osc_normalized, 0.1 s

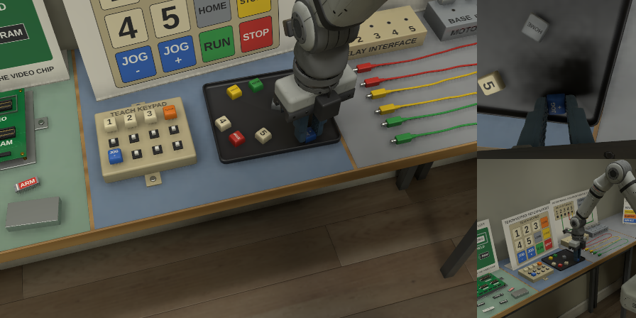R 547 16 21, 0 0 -100, 11 -99 0, 20. Camera 89 281 685, 55 -17 -82, -33 -94 -2

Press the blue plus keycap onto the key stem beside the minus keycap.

[0.000, 0.000, 0.000, 0.000, 0.000, 0.000, 1.00]
